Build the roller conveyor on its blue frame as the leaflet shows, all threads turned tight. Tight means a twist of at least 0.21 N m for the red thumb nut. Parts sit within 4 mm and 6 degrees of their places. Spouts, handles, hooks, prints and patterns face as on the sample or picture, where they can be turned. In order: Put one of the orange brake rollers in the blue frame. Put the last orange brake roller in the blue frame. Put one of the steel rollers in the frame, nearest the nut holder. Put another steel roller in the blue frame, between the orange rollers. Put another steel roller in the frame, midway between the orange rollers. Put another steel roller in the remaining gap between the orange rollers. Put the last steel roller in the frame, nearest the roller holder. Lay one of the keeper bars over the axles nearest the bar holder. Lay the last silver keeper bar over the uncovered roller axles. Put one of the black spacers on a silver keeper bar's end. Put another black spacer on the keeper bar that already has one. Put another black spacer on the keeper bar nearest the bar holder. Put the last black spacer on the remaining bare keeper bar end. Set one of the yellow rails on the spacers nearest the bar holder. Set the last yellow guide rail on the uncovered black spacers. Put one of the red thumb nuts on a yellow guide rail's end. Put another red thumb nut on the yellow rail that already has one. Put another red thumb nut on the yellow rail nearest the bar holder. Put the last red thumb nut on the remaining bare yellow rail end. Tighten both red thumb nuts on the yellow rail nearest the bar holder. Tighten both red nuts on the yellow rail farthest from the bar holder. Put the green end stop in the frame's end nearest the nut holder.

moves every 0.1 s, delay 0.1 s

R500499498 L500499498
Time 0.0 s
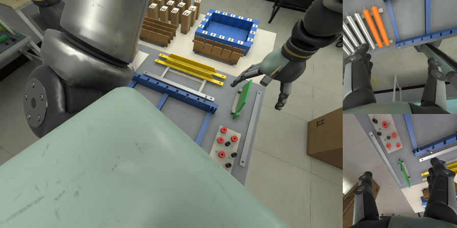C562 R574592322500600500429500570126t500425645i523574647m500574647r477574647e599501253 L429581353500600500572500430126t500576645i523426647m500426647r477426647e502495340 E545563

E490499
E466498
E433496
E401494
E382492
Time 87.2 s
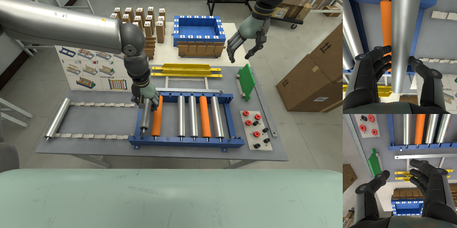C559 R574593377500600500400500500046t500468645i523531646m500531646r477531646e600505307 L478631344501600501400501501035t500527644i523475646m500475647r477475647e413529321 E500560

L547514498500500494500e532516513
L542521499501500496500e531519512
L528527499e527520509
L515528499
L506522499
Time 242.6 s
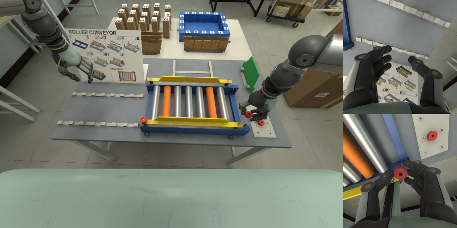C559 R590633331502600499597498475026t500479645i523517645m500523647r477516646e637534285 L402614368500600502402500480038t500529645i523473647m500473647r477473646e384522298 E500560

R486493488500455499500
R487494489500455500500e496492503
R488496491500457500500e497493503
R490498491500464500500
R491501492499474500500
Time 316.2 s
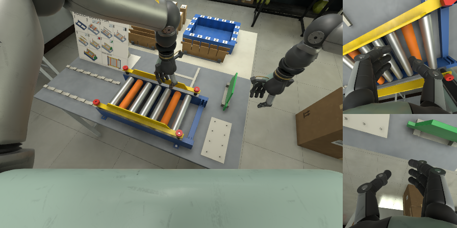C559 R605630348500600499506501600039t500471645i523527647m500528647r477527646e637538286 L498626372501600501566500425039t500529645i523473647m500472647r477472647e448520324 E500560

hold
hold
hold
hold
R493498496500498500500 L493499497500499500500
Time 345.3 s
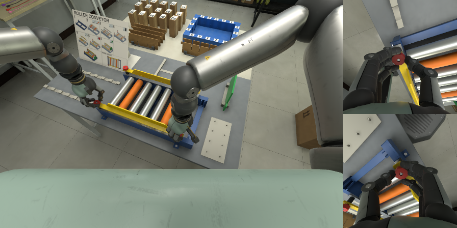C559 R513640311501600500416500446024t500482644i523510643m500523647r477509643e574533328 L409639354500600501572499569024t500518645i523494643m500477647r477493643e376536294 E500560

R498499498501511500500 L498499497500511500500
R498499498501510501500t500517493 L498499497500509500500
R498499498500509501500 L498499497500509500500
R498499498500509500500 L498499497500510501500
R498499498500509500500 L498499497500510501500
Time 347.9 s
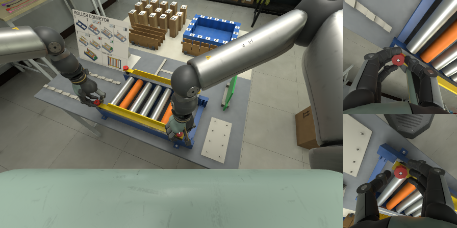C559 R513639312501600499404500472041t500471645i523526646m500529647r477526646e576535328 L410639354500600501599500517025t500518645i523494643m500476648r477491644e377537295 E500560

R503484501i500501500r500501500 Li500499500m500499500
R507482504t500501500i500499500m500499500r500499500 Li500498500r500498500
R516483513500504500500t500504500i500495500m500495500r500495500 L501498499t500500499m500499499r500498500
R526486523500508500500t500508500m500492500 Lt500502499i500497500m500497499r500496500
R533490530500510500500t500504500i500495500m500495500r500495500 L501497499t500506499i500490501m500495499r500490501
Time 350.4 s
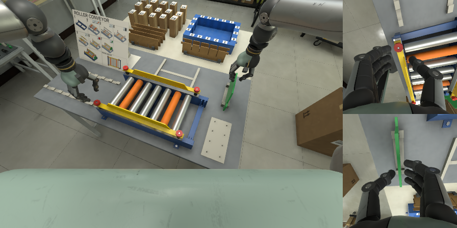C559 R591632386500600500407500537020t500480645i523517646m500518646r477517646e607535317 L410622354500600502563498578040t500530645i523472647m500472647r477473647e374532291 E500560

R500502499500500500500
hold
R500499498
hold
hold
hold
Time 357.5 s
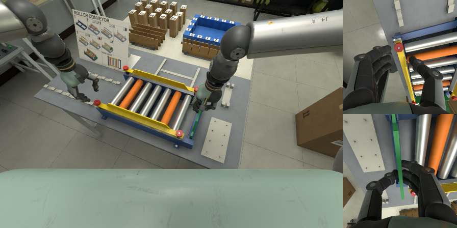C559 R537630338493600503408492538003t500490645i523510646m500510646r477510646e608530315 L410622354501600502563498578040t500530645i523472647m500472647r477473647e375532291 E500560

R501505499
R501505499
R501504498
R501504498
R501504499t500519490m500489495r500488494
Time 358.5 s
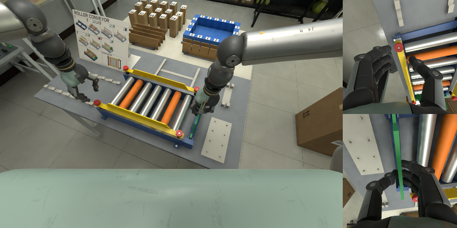C559 R537636338493600503408493538003t500490645i523510647m500510646r477510646e607534317 L410622354501600502563498578040t500530645i523472647m500472647r477473647e375532291 E500560

R501504499
R501504499
R501504499
R500505499
R500503499
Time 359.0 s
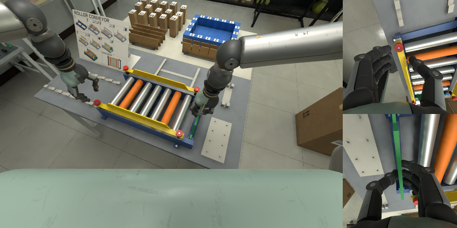C559 R538639338493600503408492538003t500490645i523510646m500510646r477510646e607536317 L410622354501600502563498578040t500530645i523472647m500472647r477473647e375532291 E500560

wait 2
R501502498t500513494i500491496m500492497r500492497
Rt500504498i500497499m500498499r500498499
Rt500499500i500501500m500501500r500501500
R501501498
Ri500501500m500501500r500501500e497497501
R501498499t500499500i500501500m500501500
R501493499t500497500i500503500m500503500r500503500
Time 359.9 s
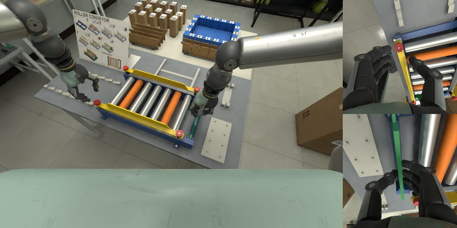C559 R537640338493600503408493538006t500488645i523512647m500512646r477512646e606536318 L410622354501600502563498578040t500530645i523472647m500472647r477473647e375532291 E500560

R501486498t500493500i500506500m500506500r500506500
R500474496i500505500m500505500
R498465493t500498500i500501500m500501500r500501500
R496461488t500497500i500502500m500502500r500502500
R494465483t500494500i500505500m500505500r500506500
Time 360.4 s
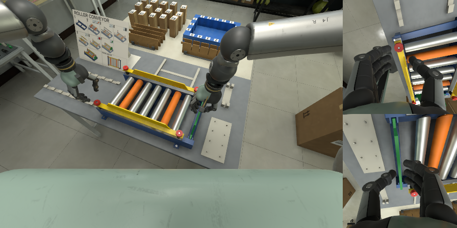C559 R537627336493600503408492538017t500482645i523516647m500517646r477517646e608530315 L410622354501600502563498578040t500530645i523472647m500472647r477473647e375532291 E500560

R495475485i500506500m500506500
R497484490t500495500r500504500e498488497
hold
hold
R501500499
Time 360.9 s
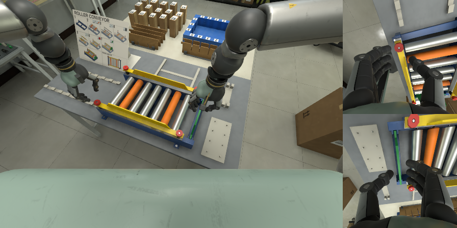C559 R535617331493600503408492539029t500476645i523522647m500522646r477522646e608523313 L410622354501600502563498578040t500530645i523472647m500472647r477473647e375532291 E500560

hold
hold
hold
hold
hold
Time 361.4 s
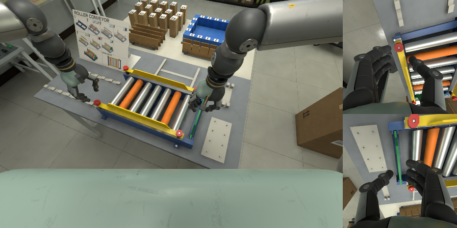C559 R535617331493600503408492538029t500476645i523522647m500523646r477522646e608523313 L410622354501600502563498578040t500530645i523472647m500472647r477473647e375532291 E500560

hold
hold
hold
hold
hold
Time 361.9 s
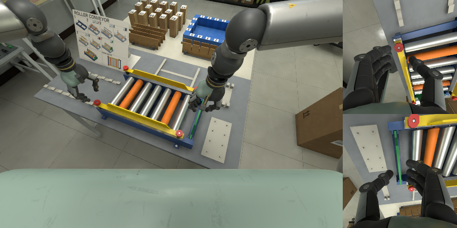C559 R535617331493600503408492538029t500476645i523522647m500523646r477522646e608523313 L410622354501600502563498578040t500530645i523472647m500472647r477473647e375532291 E500560

done
